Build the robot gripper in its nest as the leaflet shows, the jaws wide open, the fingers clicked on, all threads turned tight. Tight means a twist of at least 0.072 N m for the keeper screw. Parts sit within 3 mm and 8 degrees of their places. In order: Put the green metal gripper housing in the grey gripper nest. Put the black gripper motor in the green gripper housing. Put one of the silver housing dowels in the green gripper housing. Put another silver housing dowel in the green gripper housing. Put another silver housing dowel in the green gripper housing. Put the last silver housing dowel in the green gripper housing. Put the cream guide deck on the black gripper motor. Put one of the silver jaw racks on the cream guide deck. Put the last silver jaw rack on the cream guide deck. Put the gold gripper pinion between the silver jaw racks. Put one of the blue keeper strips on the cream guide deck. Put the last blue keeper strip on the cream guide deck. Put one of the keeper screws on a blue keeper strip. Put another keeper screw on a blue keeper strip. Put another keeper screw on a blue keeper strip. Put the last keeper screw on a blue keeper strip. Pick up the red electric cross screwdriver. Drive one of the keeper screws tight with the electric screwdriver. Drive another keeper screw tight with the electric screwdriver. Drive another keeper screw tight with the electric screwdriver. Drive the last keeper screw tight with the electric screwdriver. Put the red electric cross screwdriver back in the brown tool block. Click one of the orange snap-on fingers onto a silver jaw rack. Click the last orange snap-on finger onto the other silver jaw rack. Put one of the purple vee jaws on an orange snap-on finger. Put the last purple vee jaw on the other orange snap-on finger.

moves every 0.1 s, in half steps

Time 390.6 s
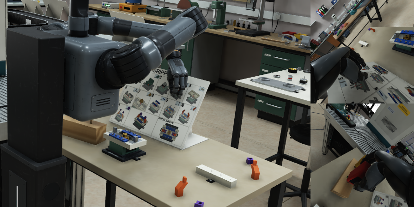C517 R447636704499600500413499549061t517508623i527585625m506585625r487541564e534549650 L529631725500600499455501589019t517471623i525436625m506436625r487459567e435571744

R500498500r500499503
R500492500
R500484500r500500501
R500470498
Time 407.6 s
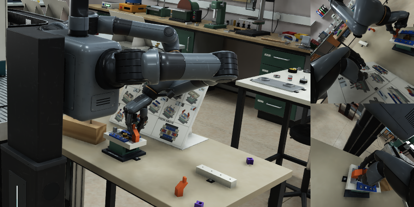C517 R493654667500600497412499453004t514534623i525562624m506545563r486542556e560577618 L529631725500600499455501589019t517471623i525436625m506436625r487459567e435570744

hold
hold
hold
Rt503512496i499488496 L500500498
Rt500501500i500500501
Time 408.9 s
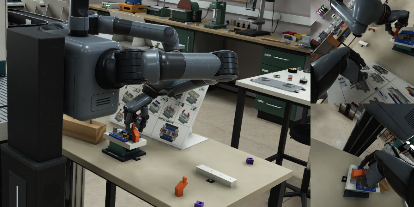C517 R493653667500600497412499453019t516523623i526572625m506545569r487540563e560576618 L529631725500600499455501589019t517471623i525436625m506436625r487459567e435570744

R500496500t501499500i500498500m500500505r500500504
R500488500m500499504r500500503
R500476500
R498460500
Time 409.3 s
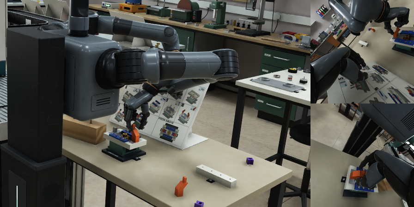C517 R493650667500600497412499453018t516522623i526570625m506544574r487540566e560575617 L529631725500600499455501589019t517471623i525436625m506436625r487459567e435570744

R498448500m500500501
R500444500
R500460498
R500480500
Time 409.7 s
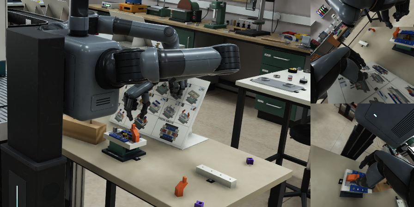C517 R493640667500600497412499453018t516522623i526570625m506544575r487540566e560570615 L529631725500600499455501589019t517471623i525436625m506436625r487459567e435570744

hold
hold
hold
hold
R504498489500494502500t500497500i500504500e501492492
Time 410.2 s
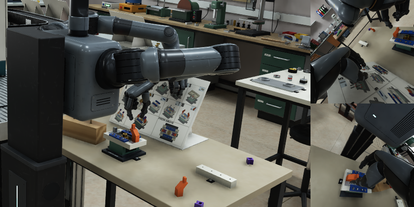C517 R493640667500600497412499453018t516522623i526570625m506544575r487540566e560570615 L529631725500600499455501589019t517471623i525436625m506436625r487459567e435570744

R514498475502488502500
R526502455503478504500
R539510434505470507500
R548516418506462509500
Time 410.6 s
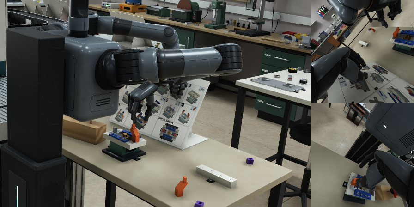C517 R498640658497600500420497440023t516520623i526573625m506544575r487540567e561569606 L529631725500600499455501589019t517471623i525436625m506436625r487459567e435570744

R555520409506458509500
R556524406504456511500
R555524409504456511500
R555524409502454512500
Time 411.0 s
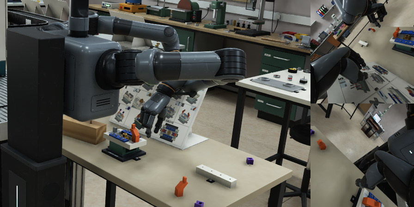C517 R508644641489599502440495420023t516519623i526573625m506544575r487540567e560569587 L529631725500600499455501589019t517471623i525436625m506436625r487459567e435570744

R555526409500454510500e481486430
R555526409500456510500
R557526410500456510500
R555528411498456513500
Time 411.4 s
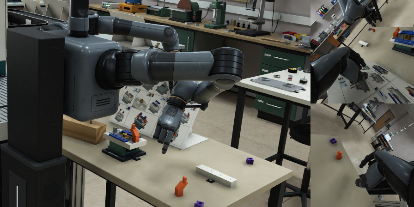C517 R521650619479598499473493404023t516519623i526573625m506544575r487540567e554567572 L529631725500600499455501589019t517471623i525436625m506436625r487459567e435570744

R553528411496456511500
R550528420496458509500
R544526431496464509500
R529522450497476507500
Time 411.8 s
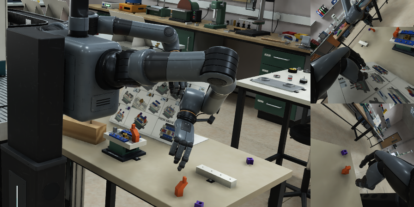C517 R531656602471595490503490401023t516519623i526573625m506544575r487540567e548565562 L529631725500600499455501589019t517471623i525436625m506436625r487459567e435570744

R517518470498486502500
R508510488
R504502497498498498500
R502500500
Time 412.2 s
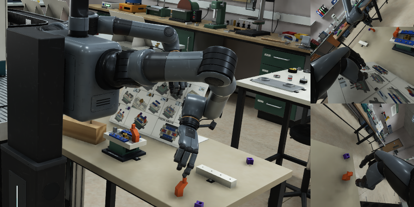C517 R533659598471595487510489401023t516519623i526573625m506544575r487540567e547565560 L529631725500600499455501589019t517471623i525436625m506436625r487459567e435570744

hold
hold
hold
R498514500500498500500
R498528502
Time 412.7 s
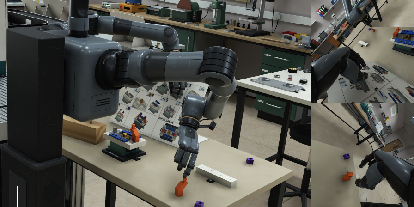C517 R534660598472595487510489401023t516519623i526573625m506544575r487540567e548565561 L529631725500600499455501589019t517471623i525436625m506436625r487459567e435570744

R500534502500498500500
R500536500
R500538498
R500536500e514514522
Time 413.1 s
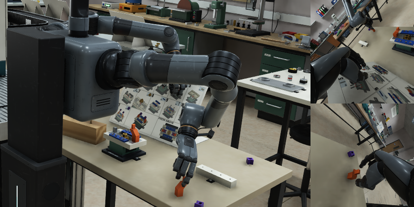C517 R533668598471595486511489401023t516519623i526573625m506544575r487540567e551569565 L529631725500600499455501589019t517471623i525436625m506436625r487459567e435570744

R500526500e511508518
R500516500
R498510500
R500506500
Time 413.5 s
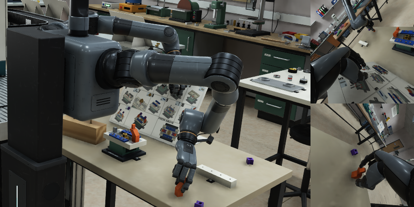C517 R533672598471595486511489401023t516519623i526573625m506544575r487540567e553571568 L529631725500600499455501589019t517471623i525436625m506436625r487459567e435570744

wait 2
R500500500
hold
Rt501503500i500498500
Rt501505500i500496500
hold
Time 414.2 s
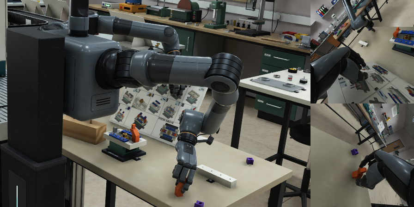C517 R534673598472595486511489401019t517523623i526571625m506544575r487540567e553571568 L529631725500600499455501589019t517471623i525436625m506436625r487459567e435570744

Rt500504500i500496500
Rt500503500i500496500
Rt500503500i500496500
Rt500503500i500496500
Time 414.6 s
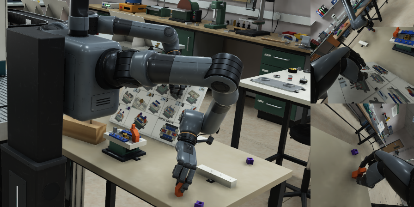C517 R534673598472595486511489401013t517526623i525567625m506544575r487540567e553571568 L529631725500600499455501589019t517471623i525436625m506436625r487459567e435570744

Rt500503500i500496500
Rt500503500i500496500
Rt500503500i500496500
Rt500504500i500496500
Rt500503499i500497499
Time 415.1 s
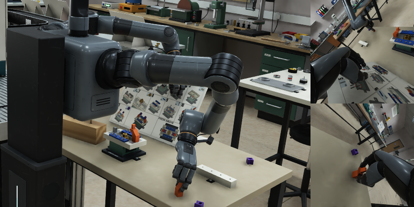C517 R534672598472595486511489401008t517529624i525562625m506544575r487540567e553571568 L529631725500600499455501589019t517471623i525436625m506436625r487459567e435570744

Rt501512496i499488495m500500498r500500498
Rt502521493i498479491m500500497r500500497
Rt503524491i498477490
R500496500m500500497r500500497
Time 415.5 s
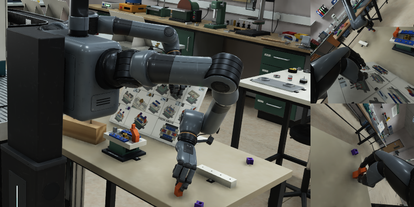C517 R534672598472595486511489401004t514531623i525560624m506544572r487540564e553571568 L529631725500600499455501589019t517471623i525436625m506436625r487459567e435570744

R500492500t505524491m500500497r500500497
R500486500t506523492i498478490m500500497
R498484500m500500497r500500497
R498488500
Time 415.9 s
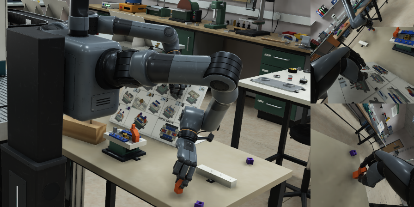C517 R534670598472595486511489401004t514532622i525560624m506544569r487540561e552570567 L529631725500600499455501589019t517471623i525436625m506436625r487459567e435570744

Rt507523492i498477490m500500497r500501497
hold
Rm500500497r500501498
hold
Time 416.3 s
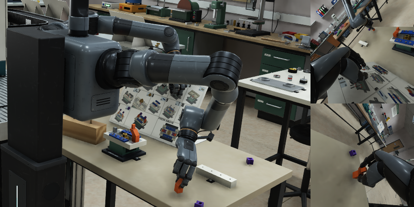C517 R533669598472595486511489401004t515532623i525560624m506544565r487541558e552569566 L529631725500600499455501589019t517471623i525436625m506436625r487459567e435570744

R491494504500504500500
R479488510500506500500t507523492m500501498r500501499
R459482522500514500500
R439478533500520500500
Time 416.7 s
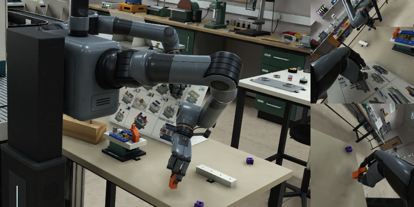C517 R527667602471595489503489401005t515532623i525560624m506545563r487542557e553569567 L529631725500600499455501589019t517471623i525436625m506436625r487459567e435570744

R423476545500526500500
R416476552500530500500
R417474560500532500500e521514547
R420474563500534500500
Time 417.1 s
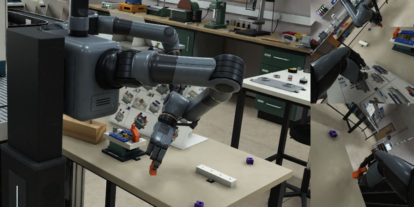C517 R510661613470595494482489402005t515532623i525560624m506545563r486542557e557573575 L529631725500600499455501589019t517471623i525436625m506436625r487459567e435570744

R423476567500534500500
R426476572500534502500
R431476578500534502500
R435476581500536502500
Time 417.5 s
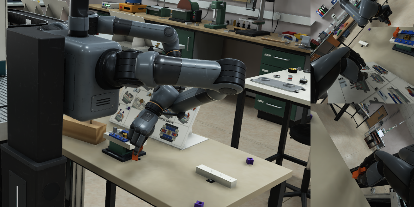C517 R494656629470595501458488410005t515532623i525560624m506545563r486542557e561577587 L529631725500600499455501589019t517471623i525436625m506436625r487459567e435570744

R440476584500536502500t508523491i498477489r500501500e509514561
R445476587500534502500e506510566
R450476593502534500500
R454476596502536500500
